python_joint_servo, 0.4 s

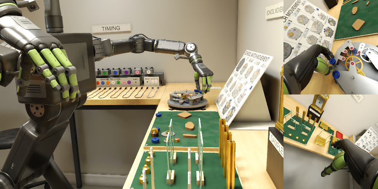R joints -17 79 59 115 86 -97 16, 349 -456 255, 0 0 -100, 100 0 0, 96, tips 15 -12 123, 21 106 124, 4 106 125, -13 107 122, -28 104 102. L joints 100 76 -110 73 126 -58 -58, 489 481 65, 0 0 -100, -73 68 0, 25, tips 14 -26 124, 25 -66 126, 6 -67 125, -10 -43 56, -22 -42 51. Torso joints 427. Base. Camera 684 -835 344, -36 91 -21, 93 36 -5
right.servo_j([-0.291, 1.386, 1.030, 2.011, 1.509, -1.695, 0.284])
right.gripper.move(0.096)
right.move_thumb(0.015, -0.012, 0.123)
right.move_index(0.021, 0.106, 0.124)
right.move_middle(0.004, 0.106, 0.125)
right.move_ring(-0.013, 0.107, 0.122)
right.move_little(-0.028, 0.104, 0.102)
left.servo_j([1.747, 1.325, -1.913, 1.269, 2.204, -1.020, -1.016])
left.gripper.move(0.025)
left.move_thumb(0.014, -0.026, 0.124)
left.move_index(0.025, -0.066, 0.126)
left.move_middle(0.006, -0.067, 0.125)
left.move_ring(-0.010, -0.043, 0.056)
left.move_little(-0.022, -0.042, 0.051)
torso.move(0.427)
base.move(0.000, 0.000, 0.000)

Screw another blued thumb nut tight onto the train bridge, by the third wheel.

left.servo_j([1.828, 1.450, -1.963, 1.603, 1.595, -0.783, 0.009])
left.move_thumb(0.014, -0.027, 0.124)
left.move_index(0.024, -0.067, 0.126)
left.move_middle(0.006, -0.066, 0.125)
left.move_ring(-0.010, -0.042, 0.061)
left.move_little(-0.022, -0.041, 0.055)
